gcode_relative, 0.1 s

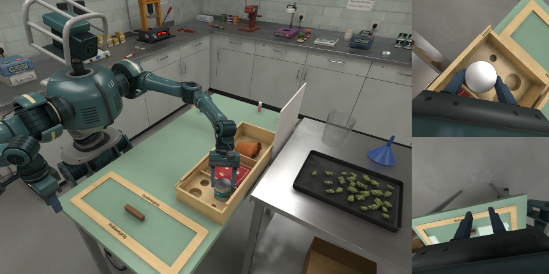R 327 -357 170, 0 0 -100, -100 0 0, 36. L 661 68 85, 22 -38 -90, -87 -49 0, 63. Base. Camera 961 -487 763, -45 67 -59, 83 56 0

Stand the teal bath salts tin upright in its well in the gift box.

T2 G91 G1 X0.9 Y0.3 Z-3.4 A0.0 B0.0 C0.0 S53.6
